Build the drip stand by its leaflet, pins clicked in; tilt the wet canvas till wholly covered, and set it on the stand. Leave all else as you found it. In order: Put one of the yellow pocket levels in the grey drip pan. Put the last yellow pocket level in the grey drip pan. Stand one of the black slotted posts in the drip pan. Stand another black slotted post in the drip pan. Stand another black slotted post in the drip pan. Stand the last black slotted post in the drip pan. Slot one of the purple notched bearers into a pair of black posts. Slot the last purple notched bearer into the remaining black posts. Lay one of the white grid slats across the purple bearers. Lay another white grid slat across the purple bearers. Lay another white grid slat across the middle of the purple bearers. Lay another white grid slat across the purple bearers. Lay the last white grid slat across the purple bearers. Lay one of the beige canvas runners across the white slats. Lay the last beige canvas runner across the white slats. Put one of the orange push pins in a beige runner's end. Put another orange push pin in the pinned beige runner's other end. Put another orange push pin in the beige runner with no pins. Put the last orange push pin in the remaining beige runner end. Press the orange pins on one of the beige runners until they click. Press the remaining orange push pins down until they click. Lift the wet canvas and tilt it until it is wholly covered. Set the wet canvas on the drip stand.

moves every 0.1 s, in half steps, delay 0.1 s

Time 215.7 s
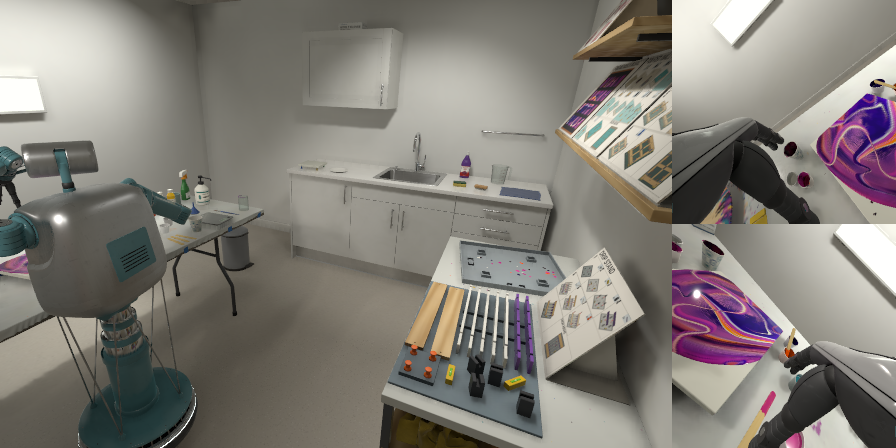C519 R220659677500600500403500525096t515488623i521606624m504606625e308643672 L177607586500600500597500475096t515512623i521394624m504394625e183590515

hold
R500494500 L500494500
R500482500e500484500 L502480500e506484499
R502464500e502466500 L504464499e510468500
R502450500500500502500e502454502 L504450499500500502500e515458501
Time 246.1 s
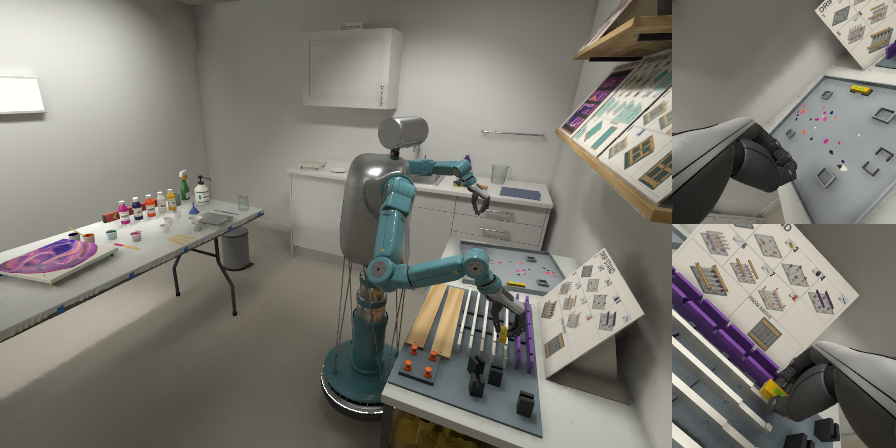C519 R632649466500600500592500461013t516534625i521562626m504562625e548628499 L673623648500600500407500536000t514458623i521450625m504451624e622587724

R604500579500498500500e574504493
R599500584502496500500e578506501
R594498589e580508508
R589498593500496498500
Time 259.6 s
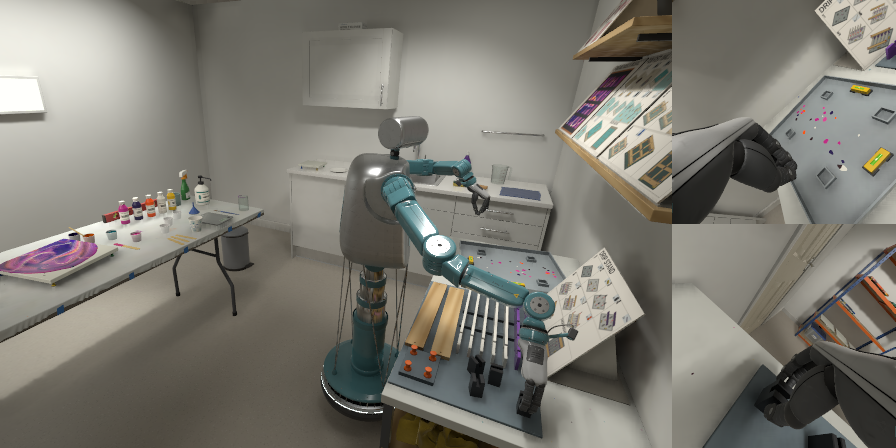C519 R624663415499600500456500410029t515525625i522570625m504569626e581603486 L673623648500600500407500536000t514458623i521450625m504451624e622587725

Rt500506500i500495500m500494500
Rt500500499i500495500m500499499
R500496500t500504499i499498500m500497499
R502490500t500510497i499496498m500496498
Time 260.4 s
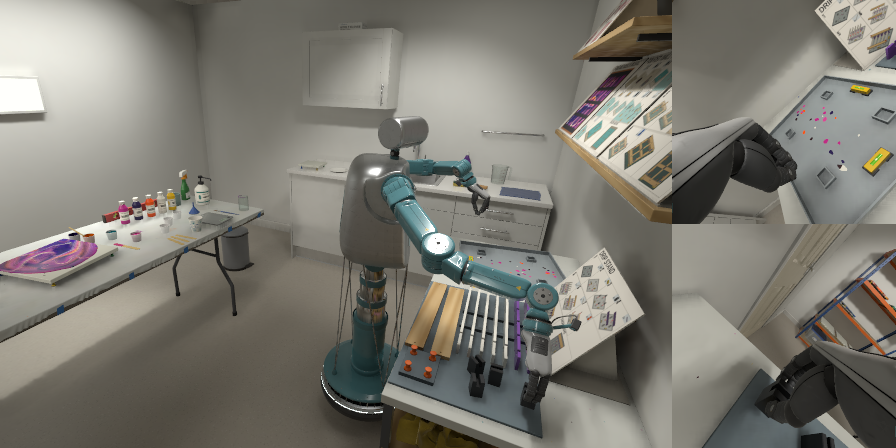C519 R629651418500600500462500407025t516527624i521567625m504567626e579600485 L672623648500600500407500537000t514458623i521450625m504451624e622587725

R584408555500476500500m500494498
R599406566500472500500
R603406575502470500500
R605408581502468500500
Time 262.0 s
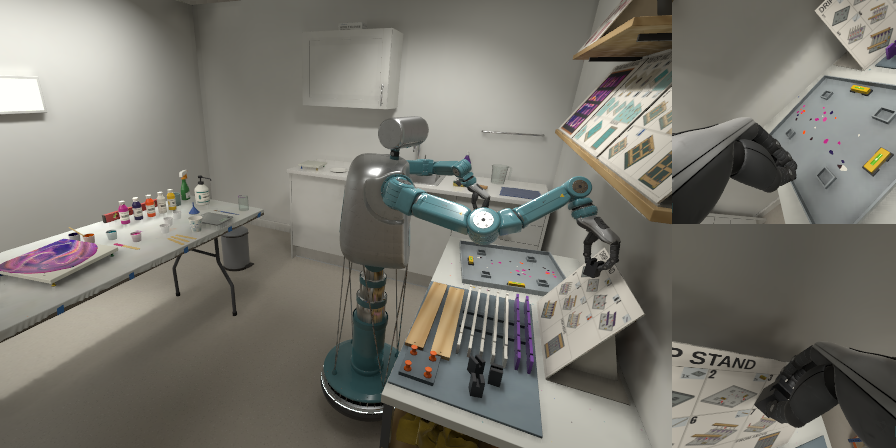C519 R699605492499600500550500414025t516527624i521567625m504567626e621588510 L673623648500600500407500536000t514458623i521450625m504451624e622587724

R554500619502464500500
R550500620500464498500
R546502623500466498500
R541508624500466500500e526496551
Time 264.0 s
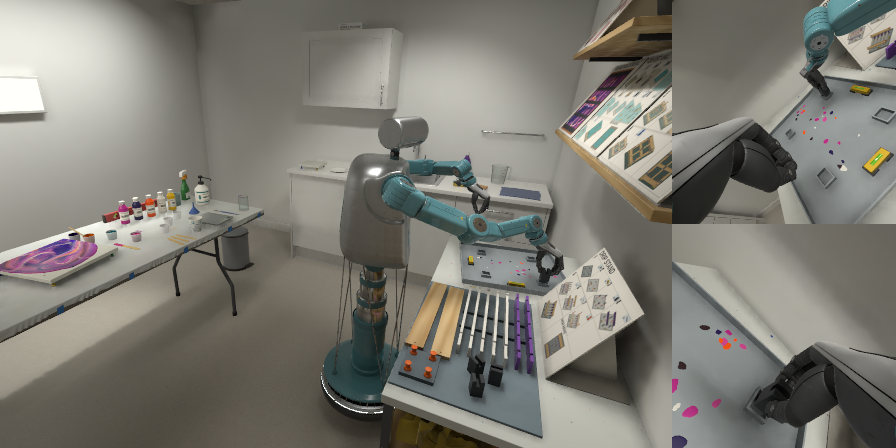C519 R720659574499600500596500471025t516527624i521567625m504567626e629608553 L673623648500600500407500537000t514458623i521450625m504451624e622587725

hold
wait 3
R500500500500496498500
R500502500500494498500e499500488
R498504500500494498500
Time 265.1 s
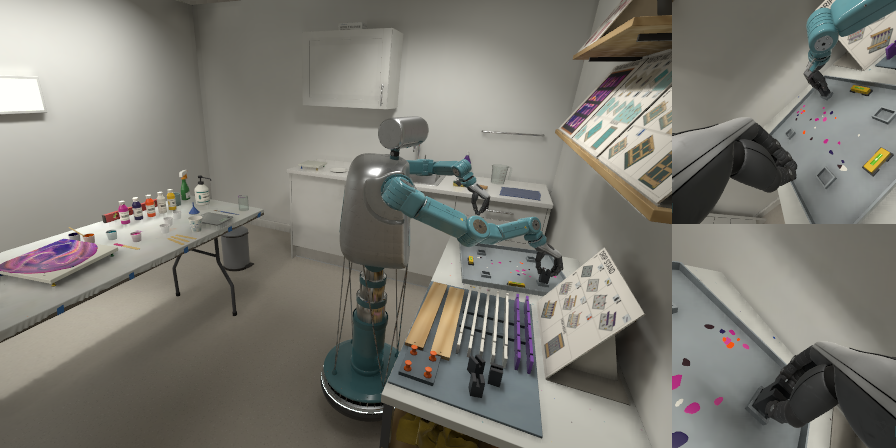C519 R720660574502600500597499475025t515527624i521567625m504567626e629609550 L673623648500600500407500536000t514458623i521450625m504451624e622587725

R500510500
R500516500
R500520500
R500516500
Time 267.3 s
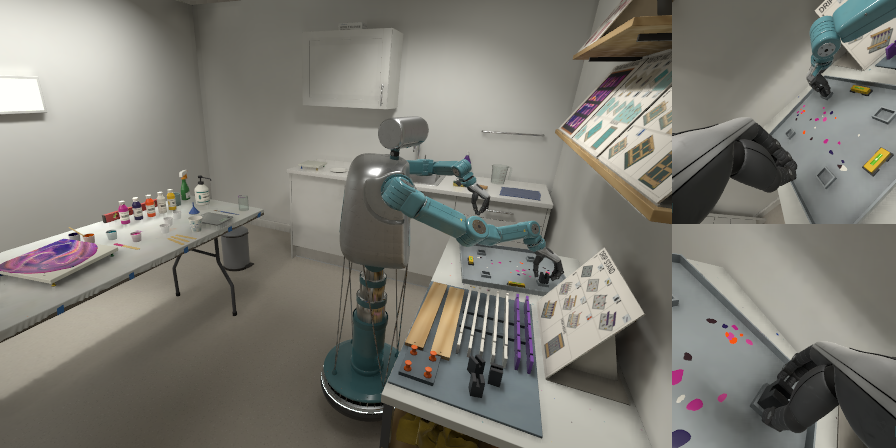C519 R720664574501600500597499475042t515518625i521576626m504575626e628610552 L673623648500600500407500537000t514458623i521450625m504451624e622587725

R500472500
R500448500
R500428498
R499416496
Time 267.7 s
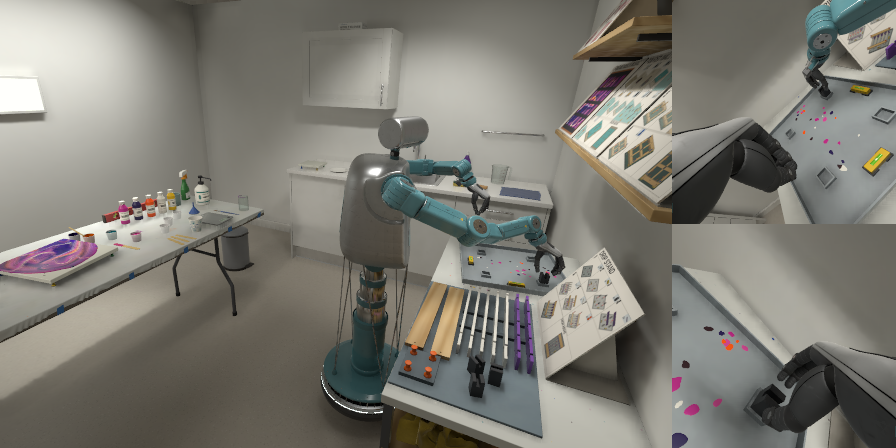C519 R720655574502600500597498475042t515518625i521576626m504575626e629608549 L673623648500600500407500537000t514458623i521450625m504451624e622587725

R499408488500498502500
R500408471500496502500
R498406445500492500500
R495408415500490500500
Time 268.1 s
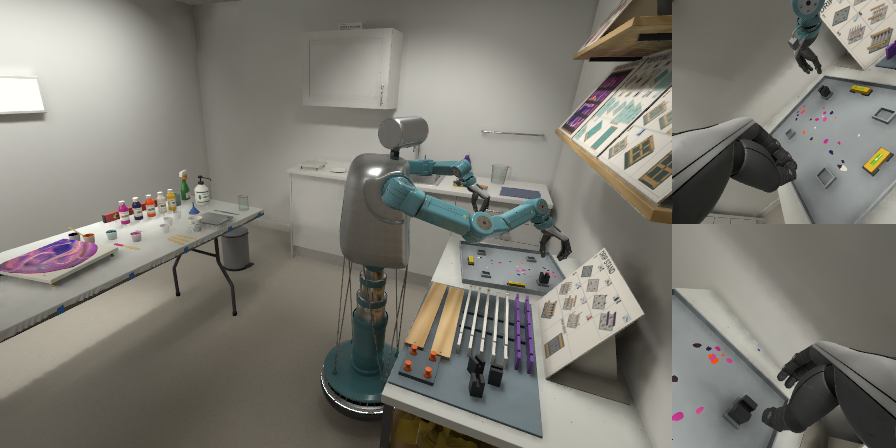C519 R720635568502600500598499478042t515518625i521576626m504575626e630602542 L673623649500600500407500537000t514458623i521450625m504451624e622587725

R490408392500488502500e492462420
R487408378498486502500e487456417
R481408373498484500500
R475408374500484500500
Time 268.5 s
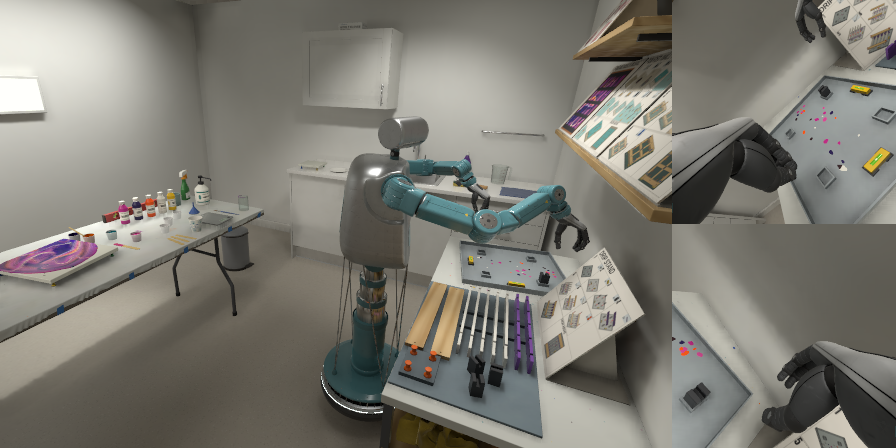C519 R717616544501600500599499488042t515518625i521576626m504575626e628594525 L673623648500600500407500537000t514458623i521450625m504451624e622587725

R470416376500486500500
R463434375500486502500
R457458376500486502500
R452478380500486500500
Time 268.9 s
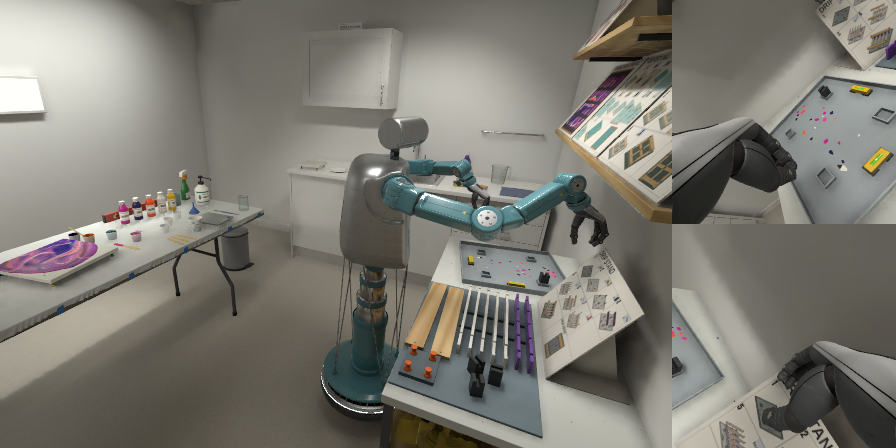C519 R710602518501600500600499498042t515518625i521576626m504575626e622587512 L673623648500600500407500537000t514458623i521450625m504451624e622587725

R445494383500486500500
R437500387500486500500
R430500391500486502500
R423500397498486502500
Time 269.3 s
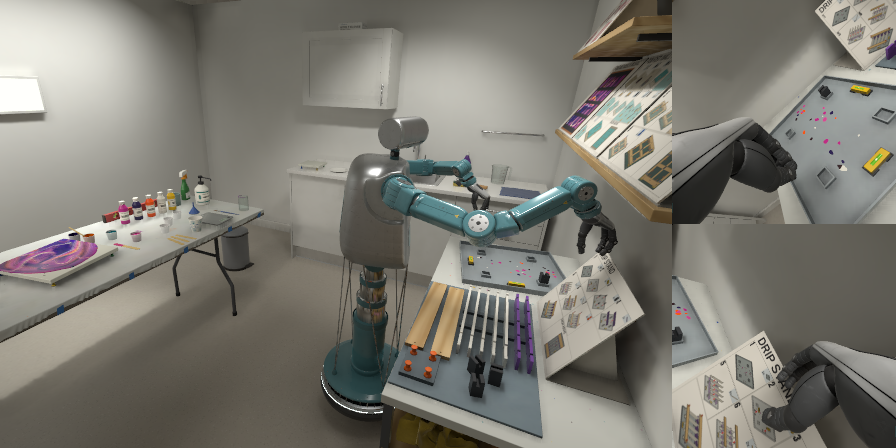C519 R697601494501600500600499509042t515518625i521576626m504575626e612588500 L673623648500600500407500537000t514458623i521450625m504451624e622587725

R416500402498488500500
R409500408500488500500e426498447
R404502413500490502500
R399504418500490502500
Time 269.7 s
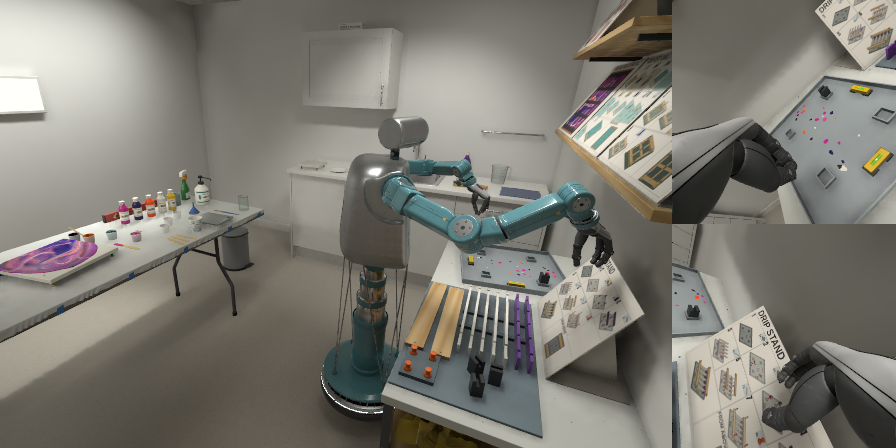C519 R679601475501600500598499517042t515518625i521576626m504575626e597588489 L673623648500600500407500537000t514458623i521450625m504451624e622587725

R395516427500490502500
R391532435500492500500
R397544444500494500500e381482464
R413548458500494502500e381442472
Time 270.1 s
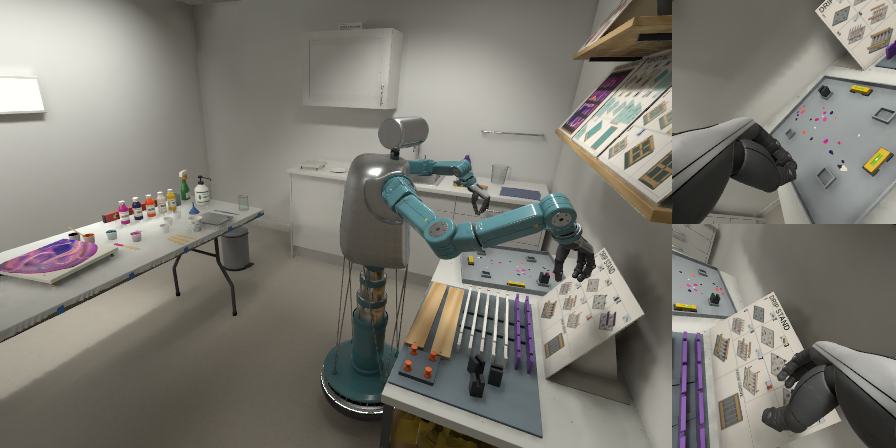C519 R657607461501600500597499523042t515518625i521576626m504575626e575587481 L672623648500600500407500537000t514458623i521450625m504451624e622587725

R426550472500494502500e394392483
R431552475e418380498
R422558473502498500500
R411566469502498500500
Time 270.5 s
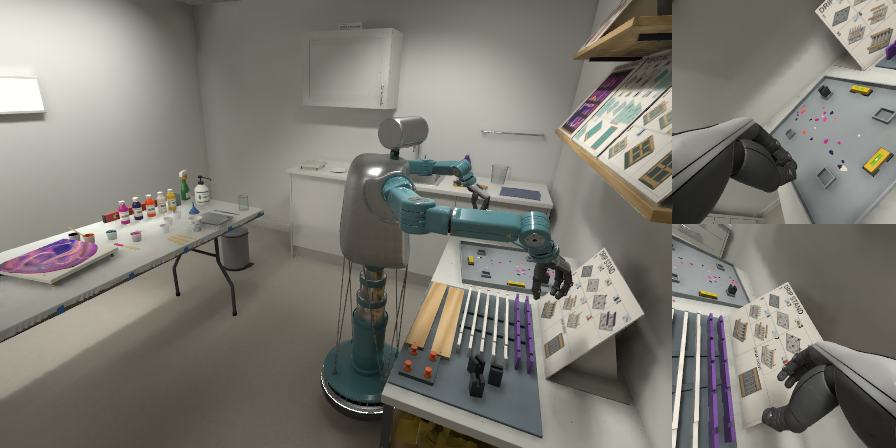C519 R642618455500600499596500527042t515518625i521576626m504575626e557566479 L673623649500600500407500537000t514458623i521450625m504451624e622587725

R401574469
R389582472500496500500
R381590474e448504508
R386592479e448526506
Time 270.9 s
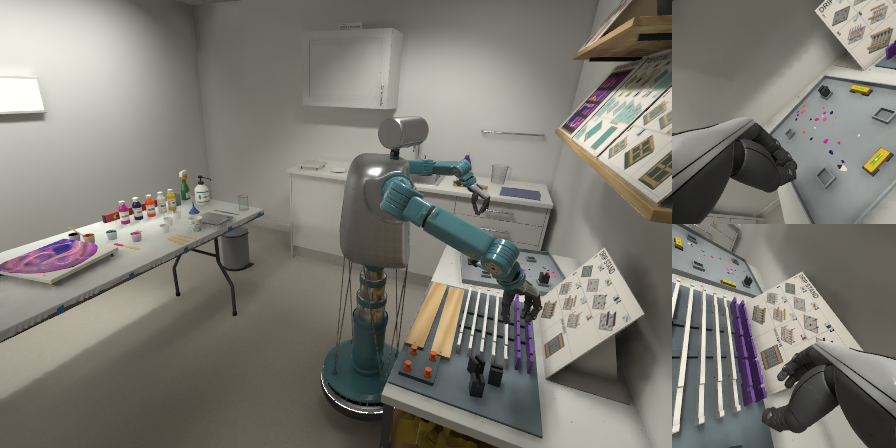C519 R617637448501600499596499528042t515518625i521576626m504575626e546561482 L672623648500600500407500537000t514458623i521450625m504451624e622587725

R406588484e455544502
R435576492e473544498
R460558497e484536500
R482536500e495524497
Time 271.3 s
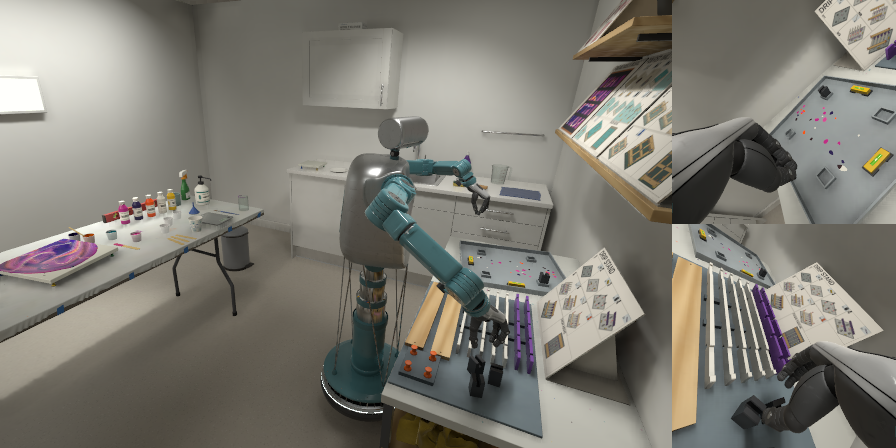C519 R605650446501600500596499529042t515518625i521576626m504575626e539570482 L672623648500600500407500537000t514458623i521450625m504451624e622587725

R494516499500498502500e500510500
R498506500e502504500
hold
hold
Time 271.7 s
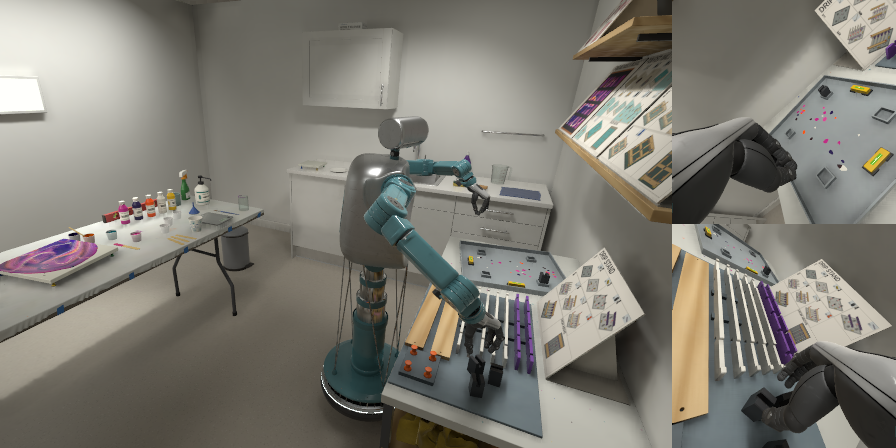C519 R604652447501600500596499530042t515518625i521576626m504575626e539571482 L673623648500600500407500536000t514458623i521450625m504451624e622587725

hold
hold
R500490500
R500476500
R500460500e483494506
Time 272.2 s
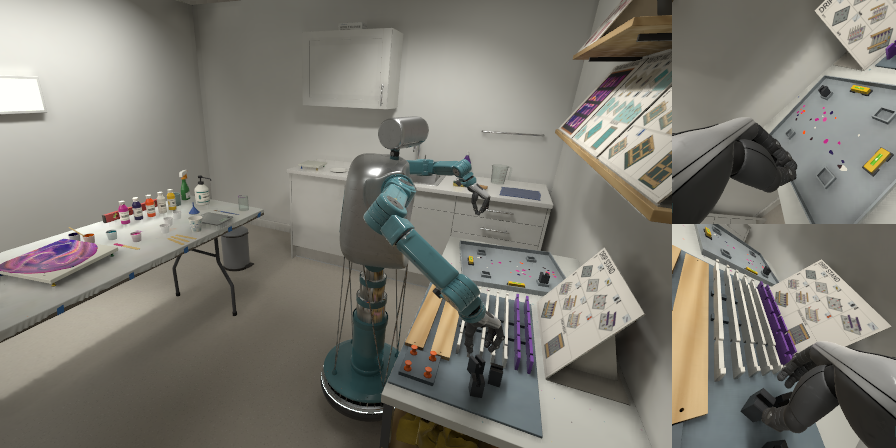C519 R604650446501600500596500529042t515518625i521576626m504575626e538570482 L673623648500600500407500537000t514458623i521450625m504451624e622587725

R500448500e479496507
R500442498e481488508
R500444500
R500456500
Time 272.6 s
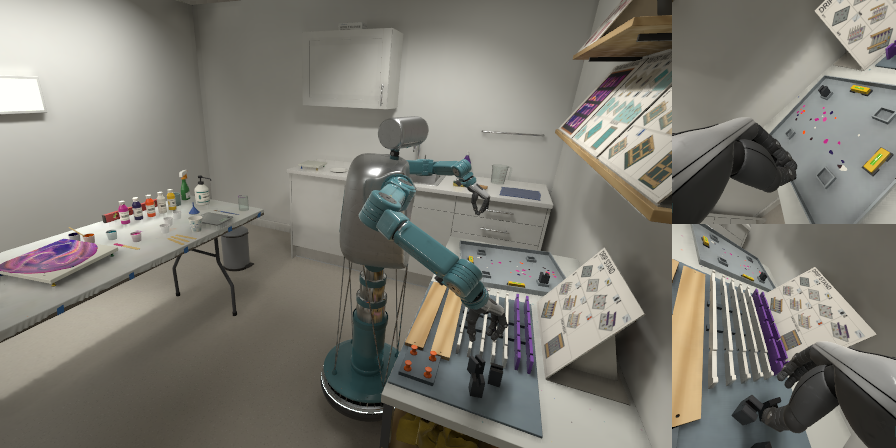C519 R604637446501600499596500530042t515518625i521576626m504575626e534568484 L673623648500600500407500536000t514458623i521450625m504451624e622587725

R500468500
R500484500
hold
hold
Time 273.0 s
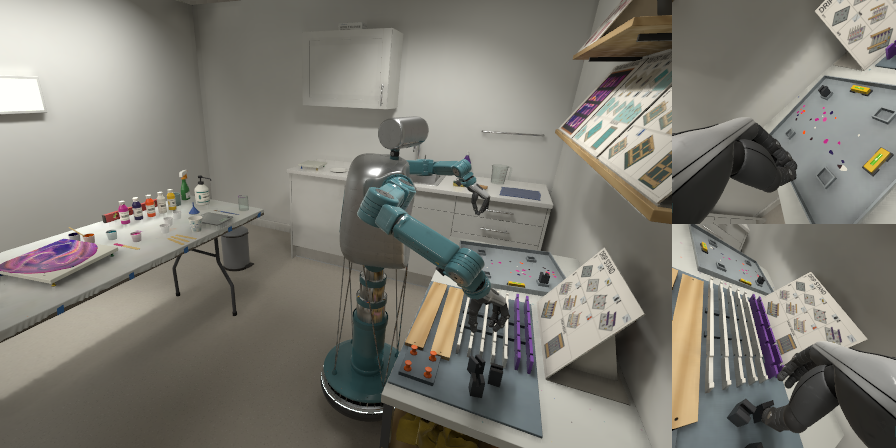C519 R604634446500600500596500530042t515518625i521576626m504575626e533567484 L673623648500600500407500537000t514458623i521450625m504451624e622587725

hold
R505500505
R520502518504496501500
R541504536507490505500
R564506555510484506500
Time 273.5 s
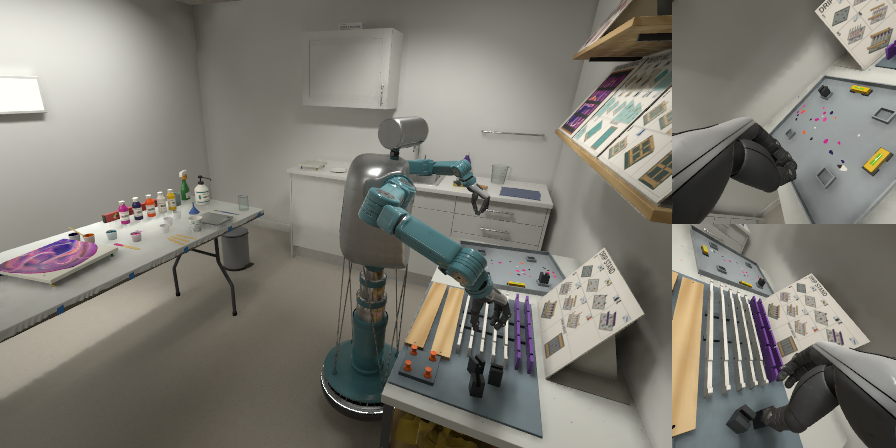C519 R608635450499600502595500533042t515518625i521576626m504575626e536567483 L672623648500600500407500536000t514458623i521450625m504451624e622587725

R581504576512480508500e549522483
R592502596512474509500e558530483
R600498615513470511500e574530483
R604494630511468514500e587532486
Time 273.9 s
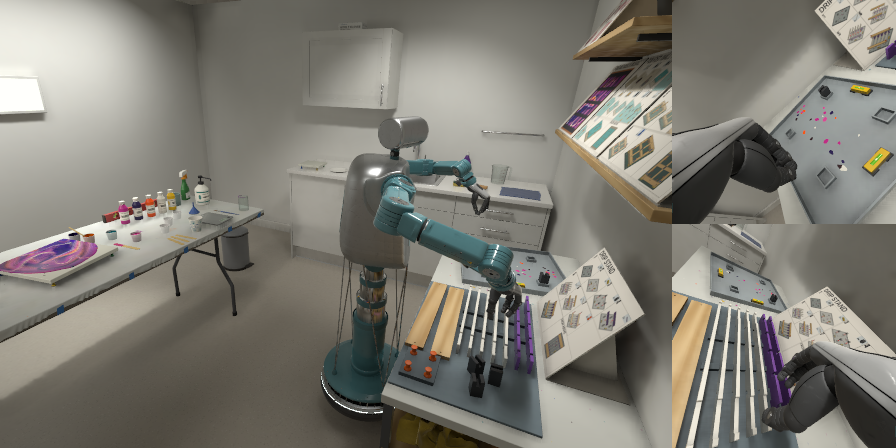C519 R626635470491599510587503549042t515518625i521576626m504575626e548572480 L672623648500600500407500536000t514458623i521450625m504451624e622587724

R603488645507468515500
R597480654503468514500
R588472660498470511500
R579462665494472508500
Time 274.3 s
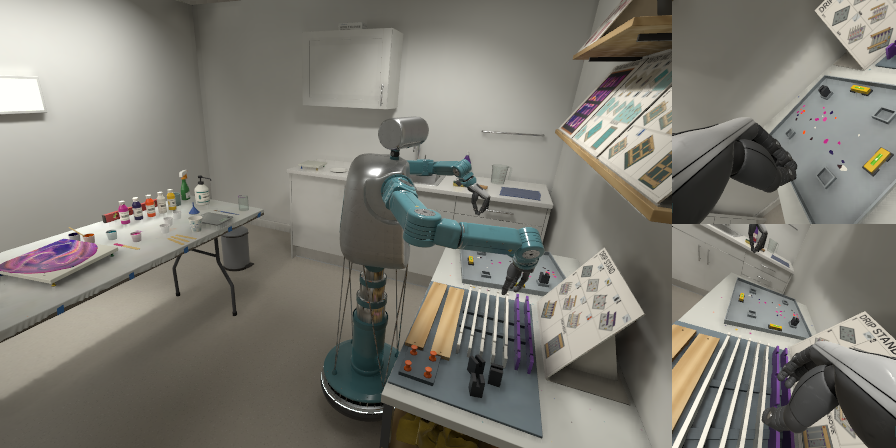C519 R646631501479597509573510567042t515518625i521576626m504575626e569580479 L673623648500600500407500536000t514458623i521450625m504451624e622587724

R570454664491476504500
R560448663490480500500e613528538
R546444658490486494500e607526545
R536440650491492490500e600524553
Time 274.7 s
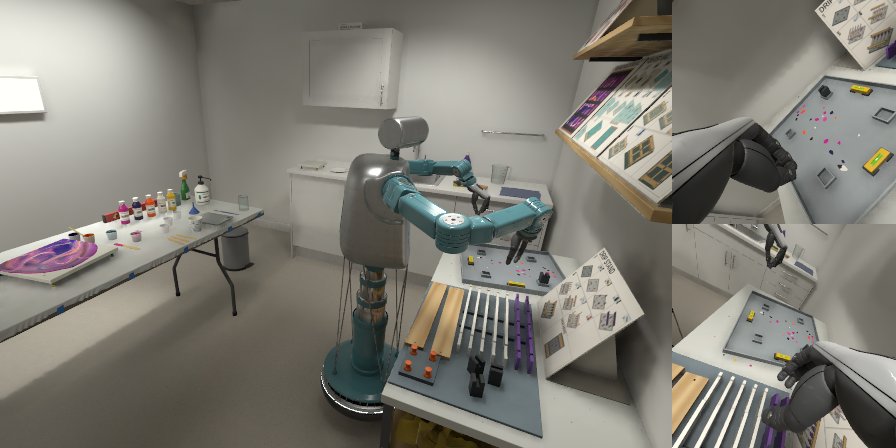C519 R658621534478597498562516577042t515518625i521576626m504575626e593586487 L673623648500600500407500536000t514458623i521450625m504451624e622587724

R528436639493496485500e591522557
R519434629496500482500e582518561
R510434615500502484500e571514560
R502438600502504483500e560510558
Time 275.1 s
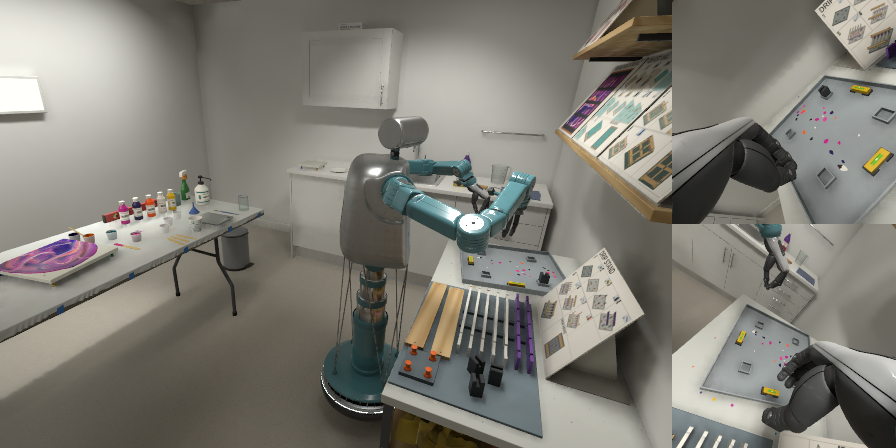C519 R663607561489599494563512577042t515518625i521576626m504575626e610589499 L673623648500600500407500536000t514458623i521450625m504451624e622587724

R499444584505506485500e549508552
R498452570507508486500e539506544
R496462552508506490500e529504537
R496472536506504492500e520504526
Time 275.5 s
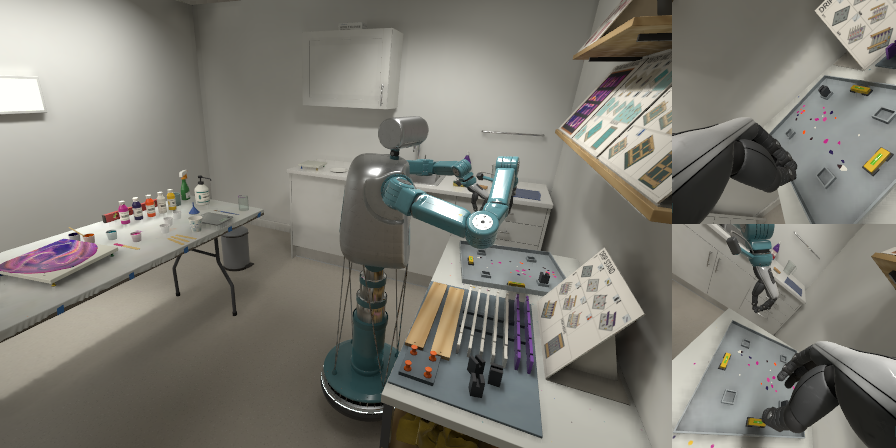C519 R663597576498600498567503574042t515518625i521576626m504575626e619591509 L672623648500600500407500536000t514458623i521450625m504451624e622587724

R498484519
R498494509
R500498502
hold
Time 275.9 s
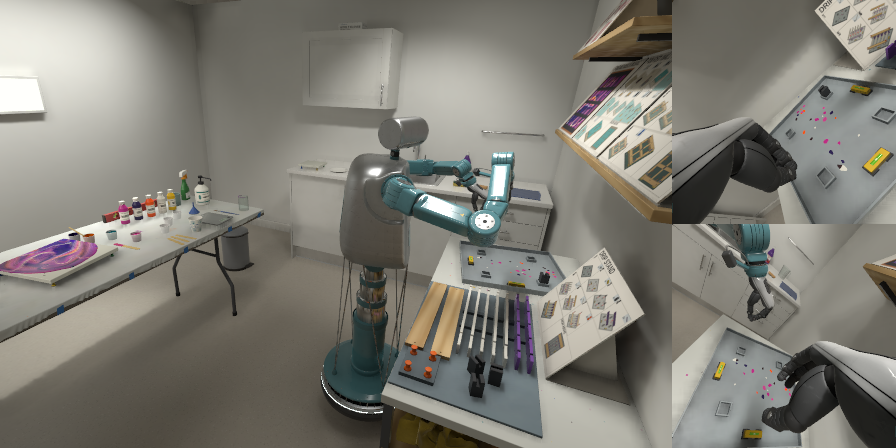C519 R663595579500600500568500573042t515518625i521576626m504575626e621591511 L672623648500600500407500537000t514458623i521450625m504451624e622587725

hold
Re502510508
Re507526521
Re512538534
Re513542540
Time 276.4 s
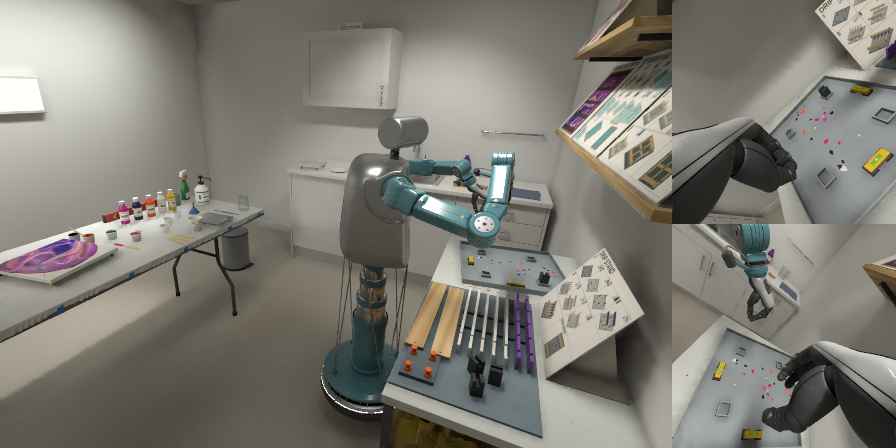C519 R663595579500600500568500573042t515518625i521576626m504575626e622595514 L672623648500600500407500536000t514458623i521450625m504451624e622587725

Re512532536
hold
hold
hold
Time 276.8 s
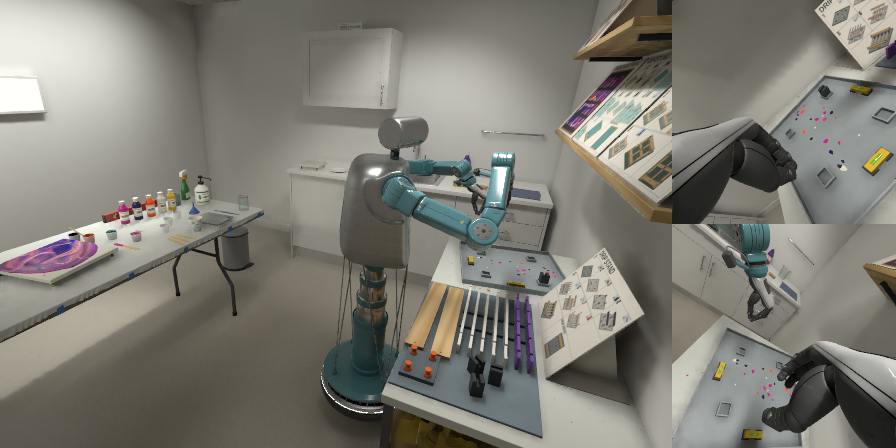C519 R663595579500600500568500573042t515518625i521576626m504575626e623599519 L673623648500600500407500536000t514458623i521450625m504451624e622587725

R497500497
R491502490e489494480
R478506474500504500500e472488451
R465514453500508500500e455486428
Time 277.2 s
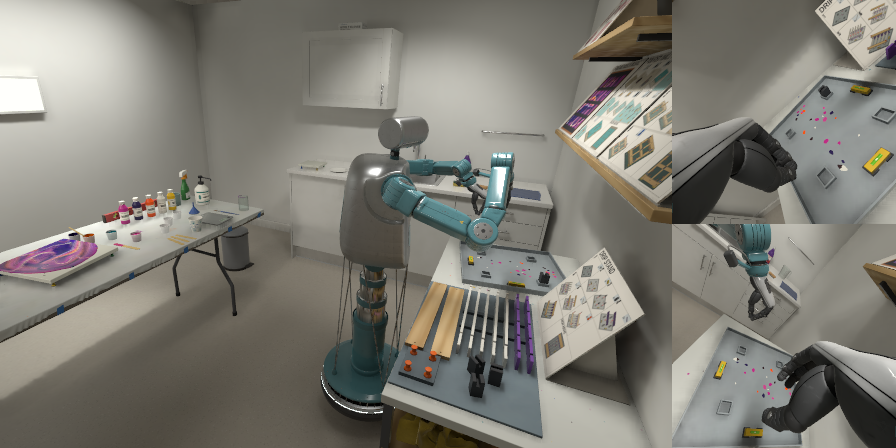C519 R661596577500600500569500573042t515518625i521576626m504575626e621598514 L673623648500600500407500537000t514458623i521450625m504451624e622587725

R454526426500516500500e431502413
R454540406500526500500
R467552399500536500500
R484562403500542502500
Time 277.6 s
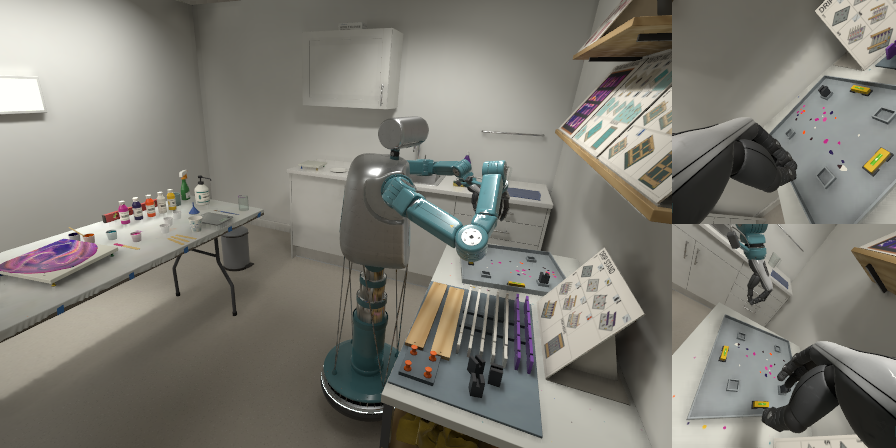C519 R652603559501600500580499559042t515518625i521576626m504575626e603600497 L672623648500600500407500537000t514458623i521450625m504451624e622587725

R501568414500544502500
R515570423500544500500
R525570431500544500500
R532570435500544500500
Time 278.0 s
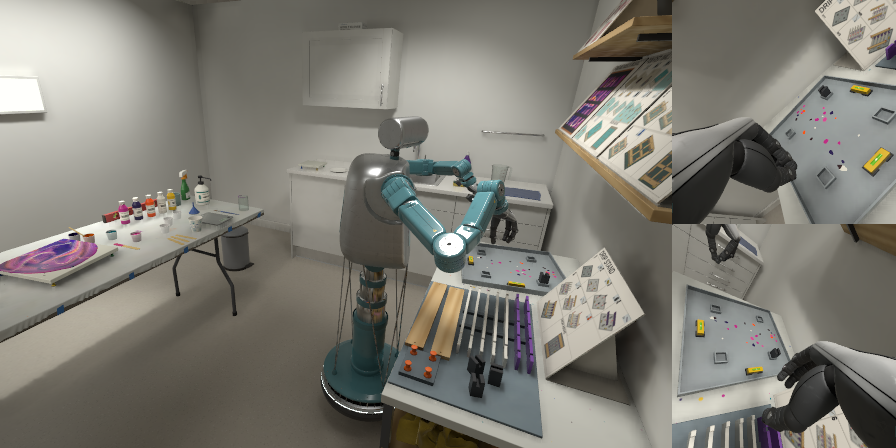C519 R654618542500600501595500531042t515518625i521576626m504575626e587603488 L672623648500600500407500537000t514458623i521450625m504451624e622587725

R538566442498544500500
R541560447498542500500
R538548459500534498500
R528536469500526498500
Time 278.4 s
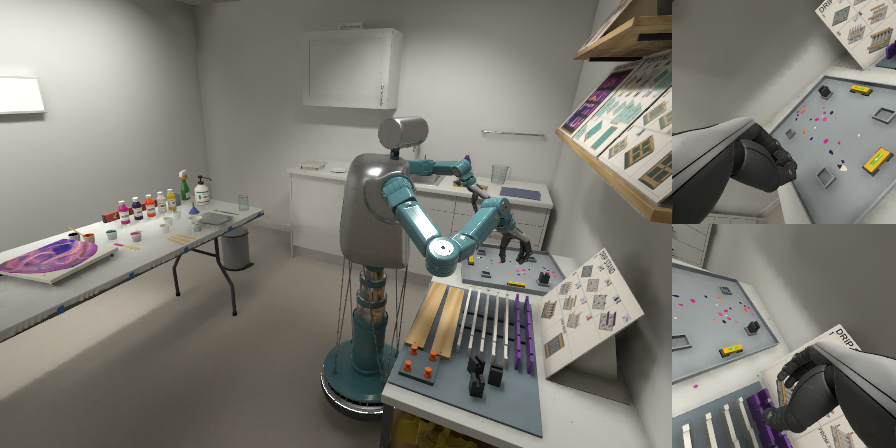C519 R662630531500600500600500503042t515518625i521576626m504575626e583606488 L673623648500600500407500536000t514458623i521450625m504451624e622587725

R518520481500516498500
R510508491498508500500
hold
hold
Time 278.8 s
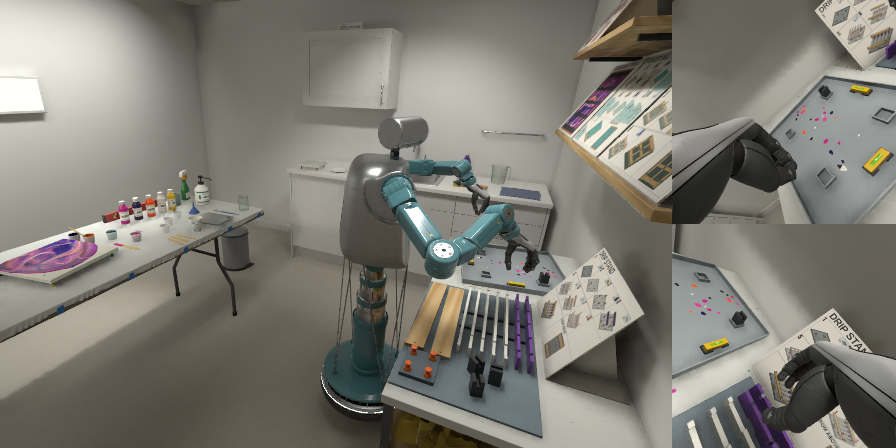C519 R665633529500600500600500495042t515518625i521576626m504575626e584608489 L673623648500600500407500536000t514458623i521450625m504451624e622587725

hold
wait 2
Re502516508
Re503540522
R500502502e508556535
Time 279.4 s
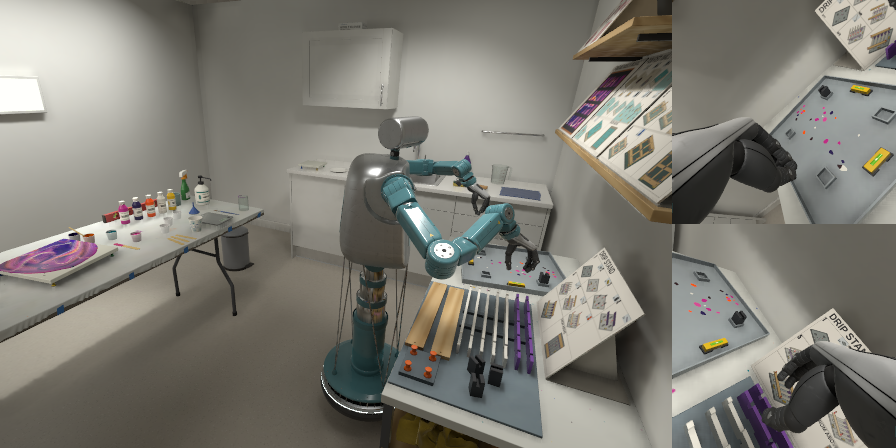C519 R665632529500600500600500495042t515518625i521576626m504575626e585611491 L672623648500600500407500537000t514458623i521450625m504451624e622587725

Re510562543
Re511562549
Re514558552
Re515554556
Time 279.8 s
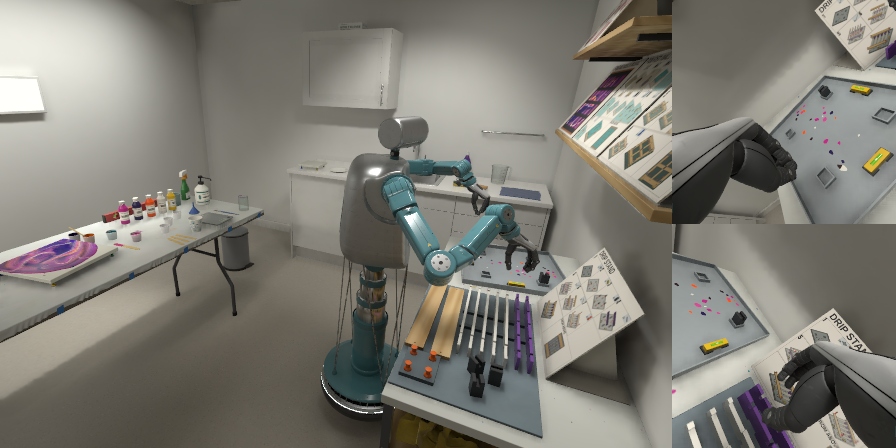C519 R665633529500600500600500495042t515518625i521576626m504575626e587624501 L673623648500600500407500537000t514458623i521450625m504451624e622587725

Re512538542
R500500500
hold
hold
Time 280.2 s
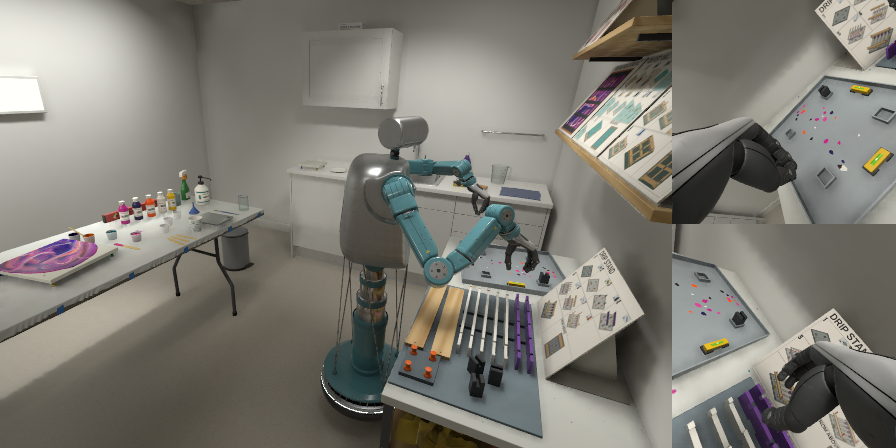C519 R665633529500600500600500495042t515518625i521576626m504575626e588628506 L673623648500600500407500536000t514458623i521450625m504451624e622587725

hold
R497500497
R491500490
R479500472500496500500
R465500453500494500500
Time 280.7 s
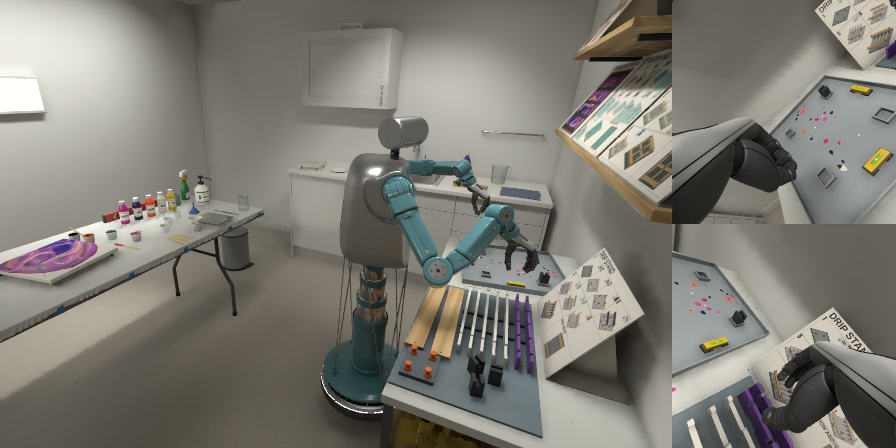C519 R664633528500600500600500495042t515518625i521576626m504575626e586628505 L673623648500600500407500537000t514458623i521450625m504451624e622587725

R447500428502492500500
R434500410500490500500e414496466
R426500402500488500500e412496475
R424500398500488502500e418498484
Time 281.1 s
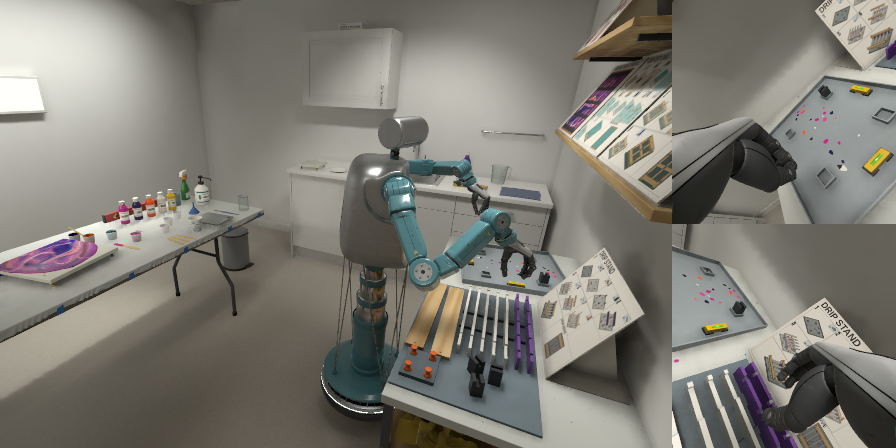C519 R652633512501600500600499502042t515518625i521576626m504575626e569627498 L672623648500600500407500537000t514458623i521450625m504451624e622587725

R423500397500488502500
R423500395498488500500
R423500395498488500500
R423502395500488502500
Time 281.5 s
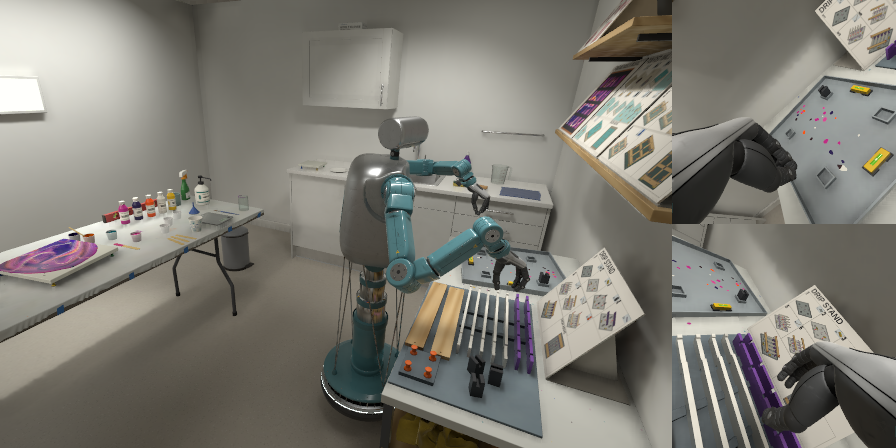C519 R636632490501600500599499511042t515518625i521576626m504575626e555627497 L673623648500600500407500537000t514458623i521450625m504451624e622587725

R423502395500488502500
R423506395498488502500
R423518397498488502500
R424534398500488502500
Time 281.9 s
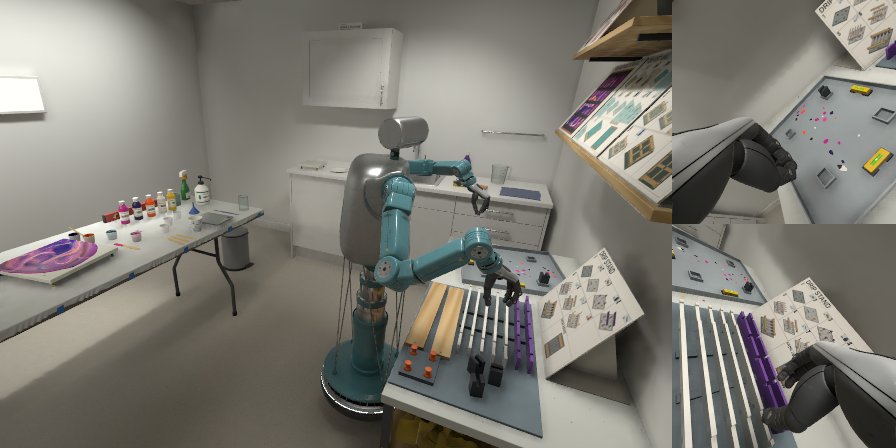C519 R618634466501600500598499521042t515518625i521576626m504575626e549624495 L672623648500600500407500537000t514458623i521450625m504451624e622587725

R430554407500488502500
R441568419498490502500
R456572440498494502500
R471564462498496502500
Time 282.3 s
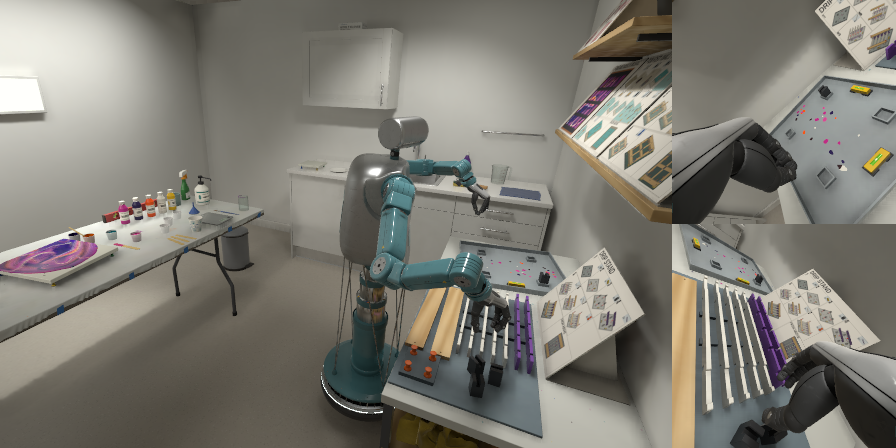C519 R606646449501600501596499528042t515518625i521576626m504575626e547621494 L672623648500600500407500537000t514458623i521450625m504451624e622587725

R486544483
R497524495
R500510500
hold
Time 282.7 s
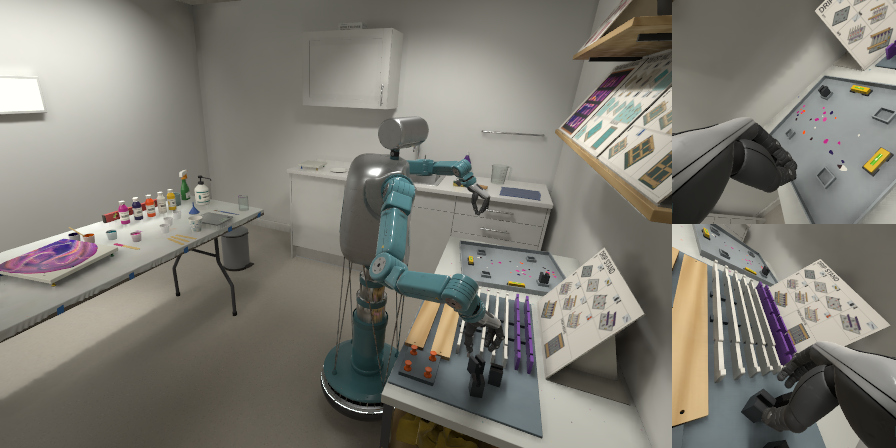C519 R604652447500600500596500529042t515518625i521576626m504575626e547622494 L673623648500600500407500536000t514458623i521450625m504451624e622587725

hold
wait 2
R500514500
R500528498
R500538498
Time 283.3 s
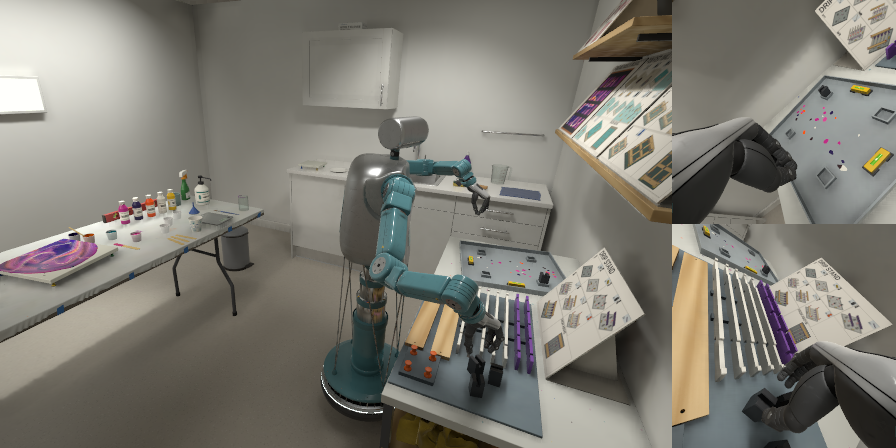C519 R604654447500600500596500529042t515518625i521576626m504575626e547622495 L673623648500600500407500537000t514458623i521450625m504451624e622587725

R500540500
R500538500
R498532500
R500518500
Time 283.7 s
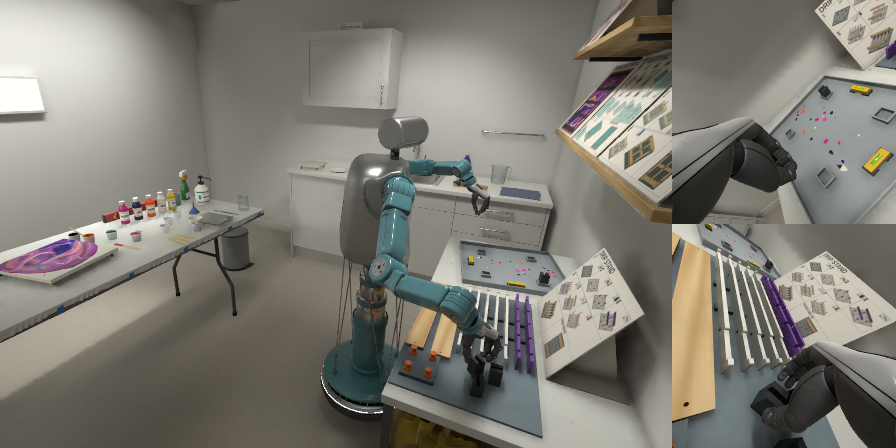C519 R604662447500600500596500529042t515518625i521576626m504575626e547624496 L673623648500600500407500537000t514458623i521450625m504451624e622587725

R500506500
hold
hold
Rt500507500i500494500m500494500
hold
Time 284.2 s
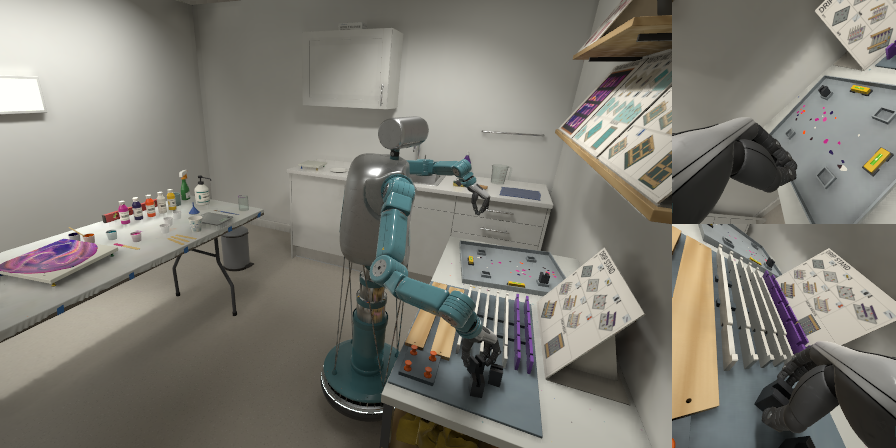C519 R604663447500600500596500529042t515518625i521575626m504575626e547625496 L673623648500600500407500537000t514458623i521450625m504451624e622587725

Rt500507500i500494500m500494500
Rt500506500i500494500m500494500
Rt500505500i500494500m500494500
Rt500501499i500499499m500498499
